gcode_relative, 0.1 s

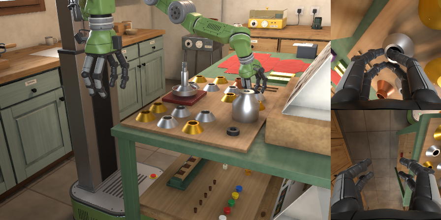R 454 -549 230, 0 0 -100, 0 100 0, 62, tips 18 -39 147, 18 39 147, -18 39 147, -18 -39 147. L 681 144 37, 25 31 -92, -59 -70 -40, 0, tips 18 5 146, 18 -10 145, -18 -4 146, -18 7 146. Base. Camera 974 -1160 481, -46 80 -38, 87 49 -3

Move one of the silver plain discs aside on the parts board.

T1 G91 G1 X0.0 Y0.0 Z0.0 A0.0 B0.0 C0.0 S63.0
